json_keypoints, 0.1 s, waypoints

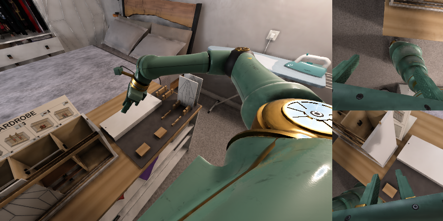R 497 -191 1099, 31 49 -82, 80 -59 -5, 32. L 280 320 1133, 0 0 -100, 0 -100 0, 110. Base. Head -43 46. Camera 94 -55 1482, 51 -47 -72, -68 -73 0
{"right": {"points": [459.8, -249.3, 1197.1, 476.1, -175.4, 1100.4, 518.2, -206.5, 1097.9]}, "left": {"points": [279.5, 320.2, 1252.6, 279.6, 254.8, 1132.8, 279.7, 384.8, 1132.4]}, "base": [0.0, 0.0, 0.000], "head": [-0.749, 0.806]}

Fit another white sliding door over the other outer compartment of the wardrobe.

{"right": {"points": [456.2, -298.9, 1197.0, 478.3, -228.1, 1099.1, 517.1, -263.1, 1096.6]}, "left": {"points": [279.8, 320.0, 1252.4, 279.6, 255.0, 1132.4, 279.7, 385.0, 1132.4]}, "base": [-0.3, -0.2, -0.001], "head": [-0.747, 0.807]}
